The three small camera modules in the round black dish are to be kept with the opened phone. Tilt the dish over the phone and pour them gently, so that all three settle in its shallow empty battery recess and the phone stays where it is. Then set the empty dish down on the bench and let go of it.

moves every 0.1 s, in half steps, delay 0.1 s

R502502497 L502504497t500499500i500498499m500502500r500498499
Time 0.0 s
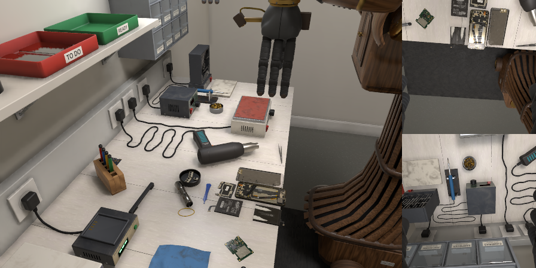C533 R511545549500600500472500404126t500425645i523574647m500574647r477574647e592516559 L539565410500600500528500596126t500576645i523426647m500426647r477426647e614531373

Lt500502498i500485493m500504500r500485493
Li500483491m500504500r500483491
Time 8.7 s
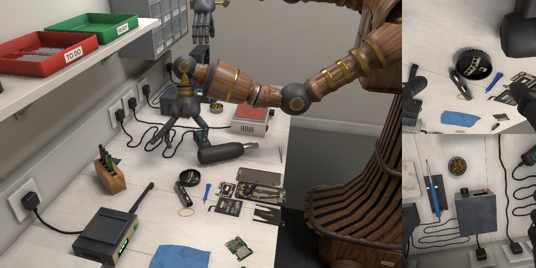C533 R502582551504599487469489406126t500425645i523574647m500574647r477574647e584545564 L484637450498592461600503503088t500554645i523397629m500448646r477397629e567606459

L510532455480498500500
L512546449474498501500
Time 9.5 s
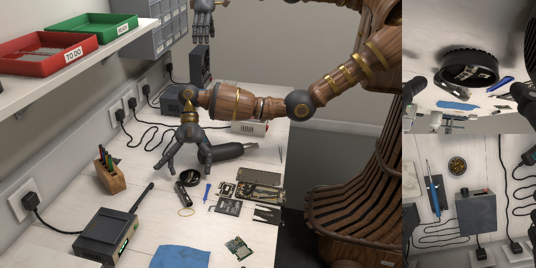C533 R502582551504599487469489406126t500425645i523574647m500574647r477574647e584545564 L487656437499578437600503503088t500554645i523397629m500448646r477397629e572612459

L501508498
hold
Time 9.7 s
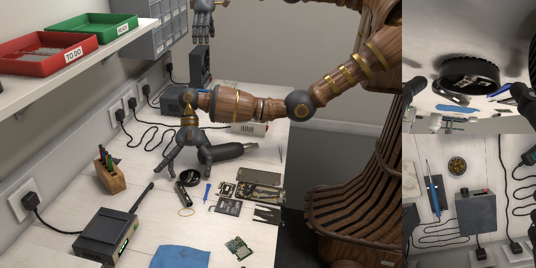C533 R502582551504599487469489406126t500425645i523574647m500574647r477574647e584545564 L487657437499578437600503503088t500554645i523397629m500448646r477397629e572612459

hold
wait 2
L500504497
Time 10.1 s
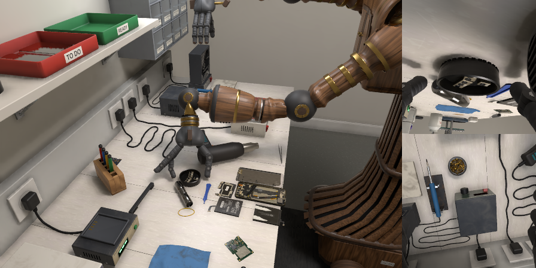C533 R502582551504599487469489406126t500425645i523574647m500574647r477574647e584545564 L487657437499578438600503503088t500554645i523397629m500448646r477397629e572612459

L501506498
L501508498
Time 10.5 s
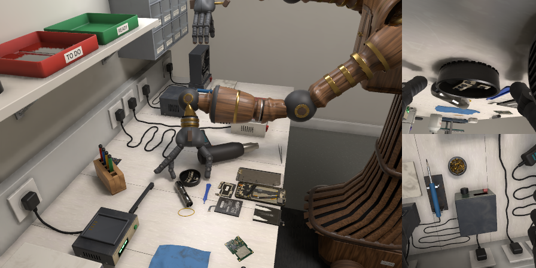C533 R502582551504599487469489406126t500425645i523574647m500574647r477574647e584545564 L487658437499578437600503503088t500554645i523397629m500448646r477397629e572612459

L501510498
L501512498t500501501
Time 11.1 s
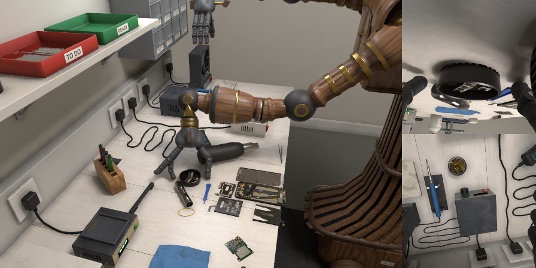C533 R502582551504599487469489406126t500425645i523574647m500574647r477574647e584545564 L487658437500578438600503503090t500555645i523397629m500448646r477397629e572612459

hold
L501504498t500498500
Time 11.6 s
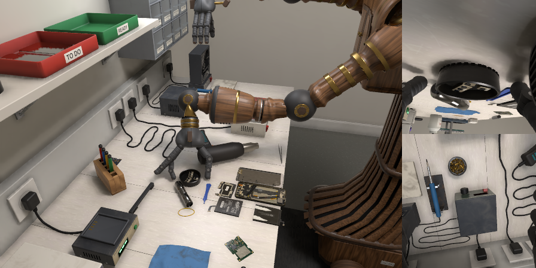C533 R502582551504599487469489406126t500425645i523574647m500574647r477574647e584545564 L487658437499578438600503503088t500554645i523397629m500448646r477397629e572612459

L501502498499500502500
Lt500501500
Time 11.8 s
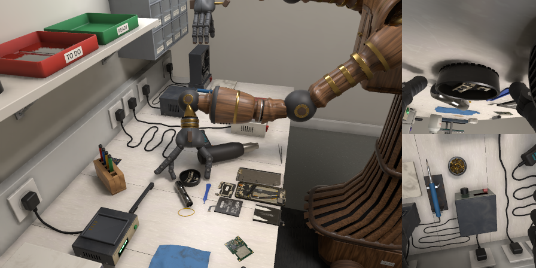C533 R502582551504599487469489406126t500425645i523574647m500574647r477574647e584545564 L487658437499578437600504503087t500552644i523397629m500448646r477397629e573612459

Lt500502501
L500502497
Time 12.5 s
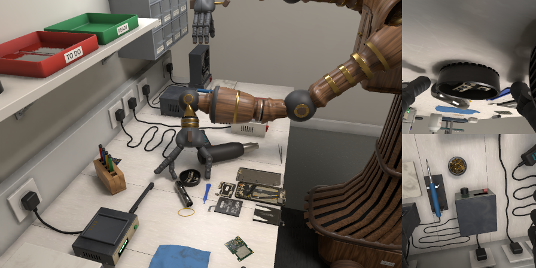C533 R502582551504599487469489406126t500425645i523574647m500574647r477574647e584545564 L487658437499578437600504503075t500553645i523397629m500460647r477397629e572612460

Lm500512501
Lm500512500
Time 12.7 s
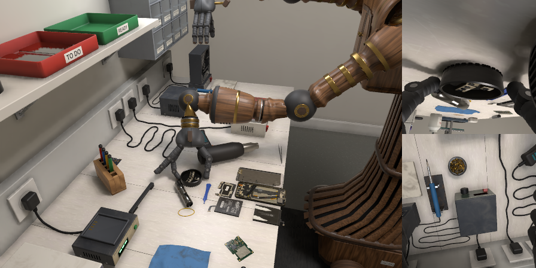C533 R502582551504599487469489406126t500425645i523574647m500574647r477574647e584545564 L487658437499578437600503503063t500544645i523397629m500463648r477397629e572612460

Lm500515499
hold
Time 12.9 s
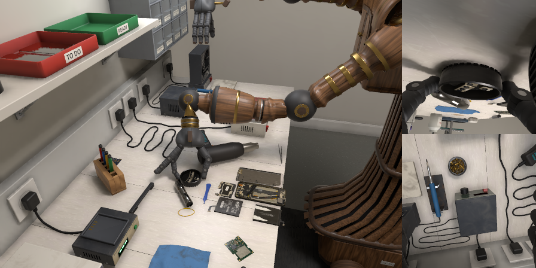C533 R502582551504599487469489406126t500425645i523574647m500574647r477574647e584545564 L487658437499578437600504503061t500542645i523397629m500463648r477397629e572612460

hold
L501502498m500514498
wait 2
R502498497 L501500498
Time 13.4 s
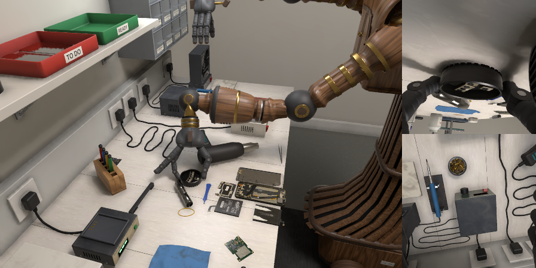C533 R502582551504599487469489406126t500425645i523574647m500574647r477574647e584545564 L487658437499578437600504503061t500542645i523397629m500463648r477397629e573612460

R502488497e500484500 L501490498e499484502
R502472497e499468502 L500474497e497468500
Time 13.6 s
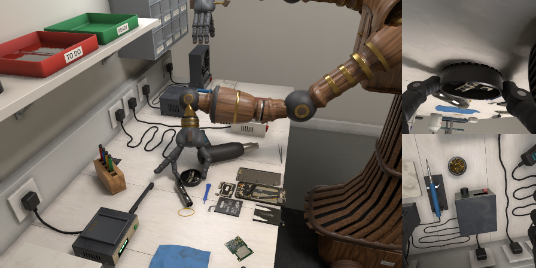C533 R502580551504599487469489406126t500425645i523574647m500574647r477574647e584544564 L487656437499578437600504503061t500542645i523397629m500463648r477397629e573611460

R502460497e500454503 L500458497e497458500
R504450498e502438501 L502450497e498458499
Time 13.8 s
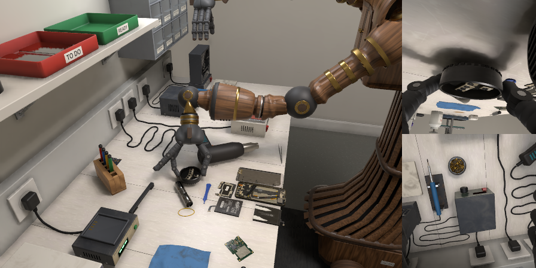C533 R502575551504599487469489406126t500425645i523574647m500574647r477574647e584539564 L487651437499578437600504503061t500542645i523397629m500463648r477397629e572607460

R503450500e502440501 L501452498e500458500
R501456498e502446501 L501458498e499458502
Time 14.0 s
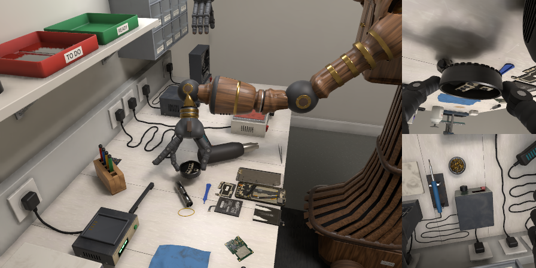C533 R503569551504599487469489406126t500425645i523574647m500574647r477574647e584533564 L487645437499578437600504503061t500542645i523397629m500463648r477397629e572602459

R501462496e500456500 L501462498e499458502
R502460497e500458500 L501460498e499456502
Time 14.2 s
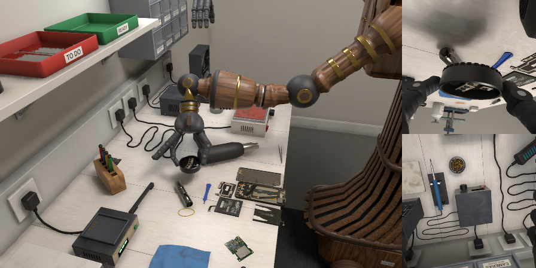C533 R502566551504599487469489406126t500425645i523574647m500574647r477574647e584528564 L487642437499578437600504503061t500542645i523397629m500463648r477397629e572598459

R502460497e500456500 L501458498e499456502
R502460497e499456502 L501460498e499456502
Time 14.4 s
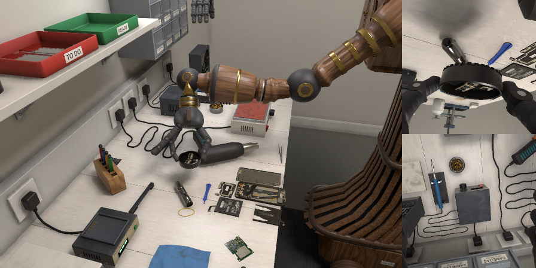C533 R502560551504599487469489406126t500425645i523574647m500574647r477574647e584523564 L487636437499578437600504503061t500542645i523397629m500463648r477397629e572593459

R504462498e499460502 L501462498e499456502
R502470497e499474502 L501470498e499456502
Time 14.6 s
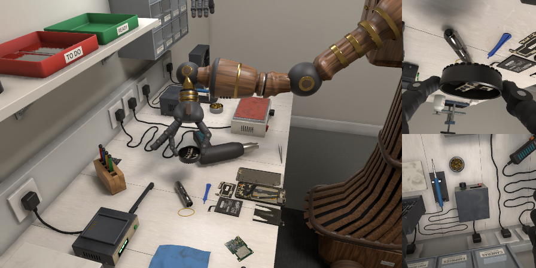C533 R502557551504599487469489406126t500425645i523574647m500574647r477574647e584519564 L487632437499578437600504503061t500542645i523397629m500463648r477397629e572588459

R502482497e499486502 L501484498e499470502
R502496497
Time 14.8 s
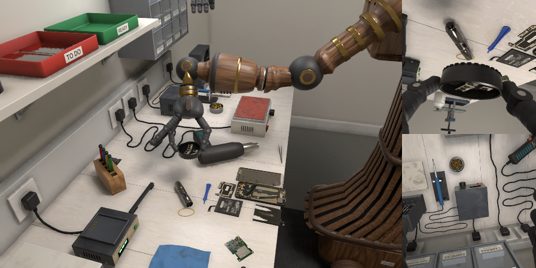C533 R502554551504599487469488406126t500425645i523574647m500574647r477574647e584518564 L487630437499578437600504503061t500542645i523397629m500463648r477397629e572585460

hold
hold
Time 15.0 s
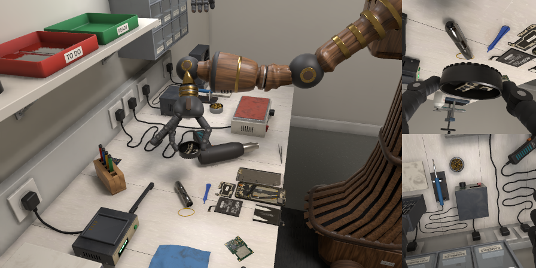C533 R502555551504599487469489406126t500425645i523574647m500574647r477574647e584518564 L487630437499578437600504503061t500542645i523397629m500463648r477397629e573585460

hold
hold
L525506494
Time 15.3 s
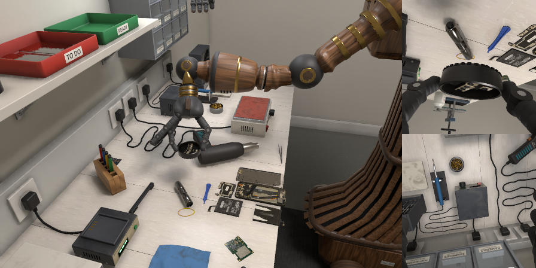C533 R502555551504599487469489406126t500425645i523574647m500574647r477574647e584518564 L487630437499578437600504503061t500542645i523397629m500463648r477397629e573585460

L551514489500496500500
L568522477500488500500
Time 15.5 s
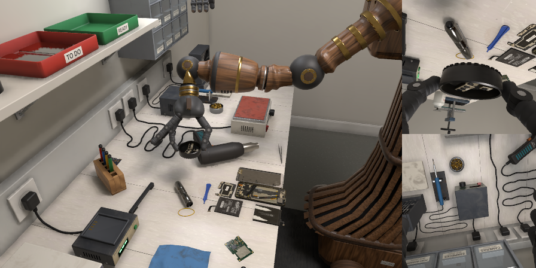C533 R502555551504599487469489406126t500425645i523574647m500574647r477574647e584518564 L492632436500578437600504504061t500542645i523397629m500463648r477397629e577590458

L571522466503482500500
L559524462513480503500
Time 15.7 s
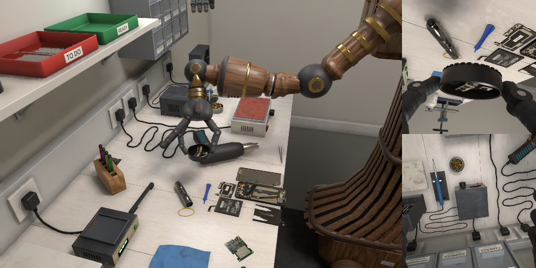C533 R502555551504599487469489406126t500425645i523574647m500574647r477574647e584518564 L498633434502578437600504509061t500542645i523397629m500463648r477397629e583594454

L541522466524482505500
L531516476531488506500
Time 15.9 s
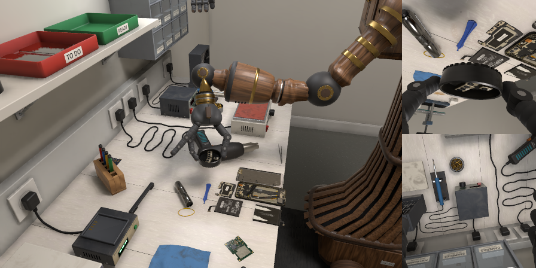C533 R503555551504599487469489406126t500425645i523574647m500574647r477574647e584518564 L504636430505582443599505516061t500542645i523397629m500463648r477397629e586597447

L529512485534492508500
L530512490535494510500
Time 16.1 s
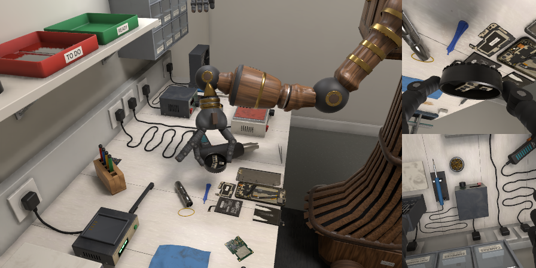C533 R502555551504599487469489406126t500425645i523574647m500574647r477574647e584518564 L507637429505588453598506520061t500542645i523397629m500463648r477397629e590598439

L533512493535494510500
L536512492535494510500
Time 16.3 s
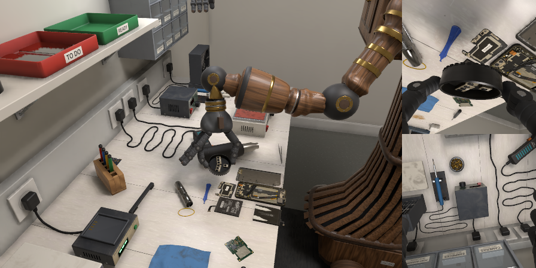C533 R502555551504599487469489406126t500425645i523574647m500574647r477574647e584518564 L511639428501595468597507524061t500542645i523397629m500463648r477397629e594598431

L540514493535494510500
L541516496537494511500
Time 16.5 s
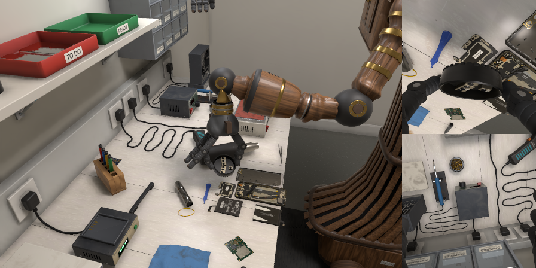C533 R502555551504599487469489406126t500425645i523574647m500574647r477574647e584518564 L515640428499597477596507526061t500542645i523397629m500463648r477397629e600597421

L541516496536494512500
L541516496536494512500
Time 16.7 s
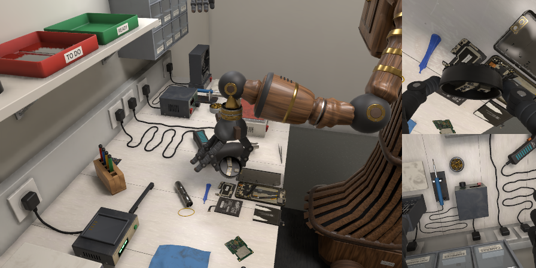C533 R502555551504599487469489406126t500425645i523574647m500574647r477574647e584518564 L520642428494600493595508530061t500542645i523397629m500463648r477397629e606595410

L541516499536494512500
L537516498536494512500
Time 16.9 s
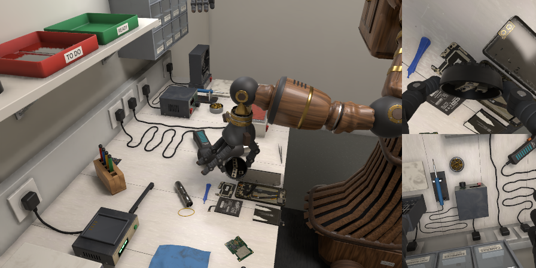C533 R502555551504599487469489406126t500425645i523574647m500574647r477574647e584518564 L524643429489599506594508533061t500542645i523397629m500463648r477397629e613590400

L532516497536494512500
L528512496536494512500
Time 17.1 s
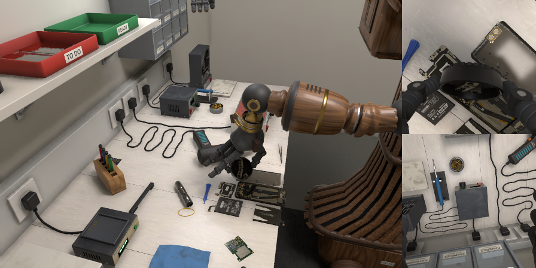C533 R502555551504599487469489406126t500425645i523574647m500574647r477574647e584518564 L528645429485597519593508536061t500542645i523397629m500463648r477397629e619583391

L522510497535494514500
L514508495530496513500
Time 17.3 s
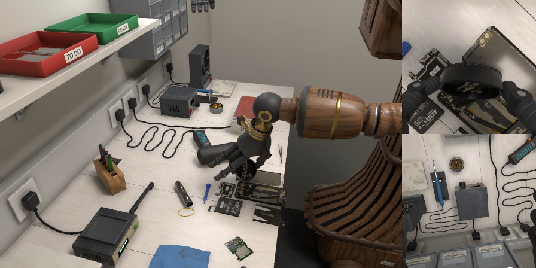C533 R502555551504599487469489406126t500425645i523574647m500574647r477574647e584518564 L531646430479593530592508539061t500542645i523397629m500463648r477397629e622575384

L508506493529498512500
L505504494524498511500
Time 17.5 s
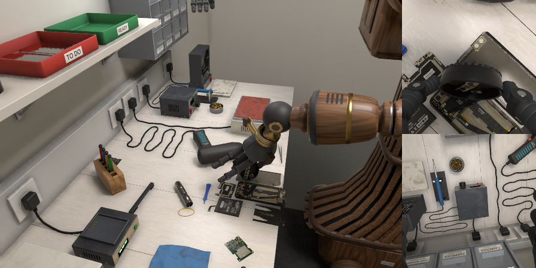C533 R503554551504599487469489406126t500425645i523574647m500574647r477574647e584518564 L531646430476590537591508540061t500542645i523397629m500463648r477397629e624570381

L502504494518498509500
hold
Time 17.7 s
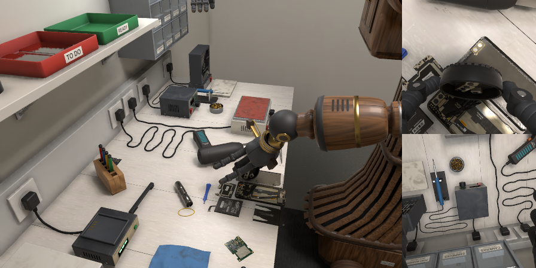C533 R502555551504599487469489406126t500425645i523574647m500574647r477574647e584518564 L532646429472585544591508541061t500542645i523397629m500463648r477397629e625567379

L500502497504500501500
hold
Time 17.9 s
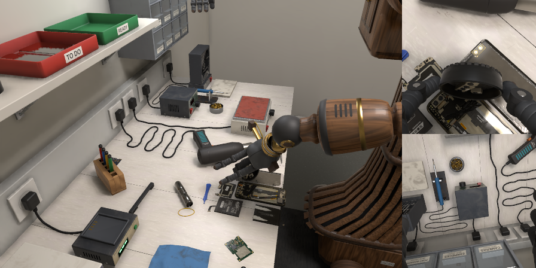C533 R502555551504599487469489406126t500425645i523574647m500574647r477574647e584518564 L532646429471584547591508542061t500542645i523397629m500463648r477397629e625567379

hold
L506508489511500506500
